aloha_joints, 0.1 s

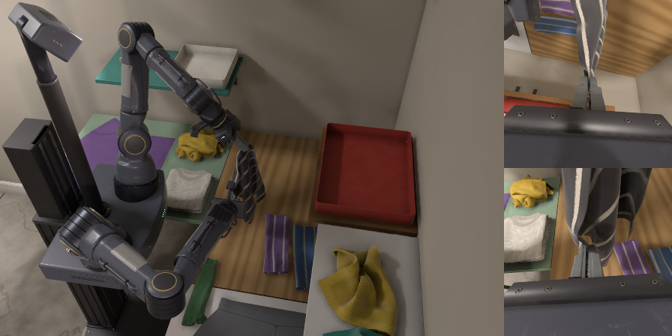R joints 27 76 63 108 -70 26 -24, 427 111 954, 3 82 -57, 100 -4 0, 2. L joints 26 5 55 114 -54 53 -118, 454 168 1159, 56 9 -82, -18 98 -2, 3. Torso joints 564. Base. Camera 681 -927 2154, -13 70 -70, 99 16 -2
[0.453, 0.087, 0.952, 1.993, -0.936, 0.923, -2.054, 0.02, 0.479, 1.332, 1.091, 1.886, -1.218, 0.457, -0.414, 0.02, 0.564, 0.000, 0.000, 0.000]

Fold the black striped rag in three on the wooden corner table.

[0.403, 0.145, 0.936, 1.948, -0.971, 1.066, -1.910, 0.04, 0.473, 1.276, 1.100, 1.901, -1.197, 0.499, -0.391, 0.04, 0.565, 0.000, 0.000, 0.000]
